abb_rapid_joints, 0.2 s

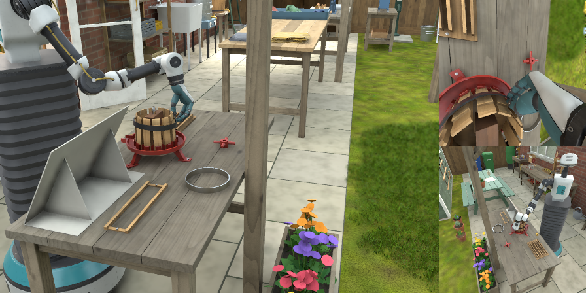R joints 20 22 82 8 -97 -9, 425 -431 907, -53 -22 -82, 85 -8 -53, 0, tips 16 39 124, 21 54 125, 5 53 125, -13 49 122, -28 51 109. Torso joints 461. Base. Camera -335 -1924 1509, 50 77 -40, 84 -55 -1
MoveAbsJ [20.3,21.9,81.7,8.4,-96.5,-8.7], vmax, fine, tool0;
g_MoveTo 0.0;
Set_thumb [15.9,38.9,123.9];
Set_index [20.7,53.5,125.1];
Set_middle [5.1,52.7,124.6];
Set_ring [-12.7,48.5,121.7];
Set_little [-27.6,50.8,109.4];
Set_torso [460.9];
Set_base [0.0,0.0,0.0];

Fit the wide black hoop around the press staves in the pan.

MoveAbsJ [20.8,21.6,80.7,8.1,-96.7,-9.0], vmax, fine, tool0;
Set_thumb [16.4,55.3,117.4];
Set_index [20.2,46.0,122.1];
Set_middle [4.1,46.2,121.6];
Set_ring [-12.7,49.4,121.5];
Set_little [-27.5,50.8,109.4];
Set_base [0.1,0.0,0.0];
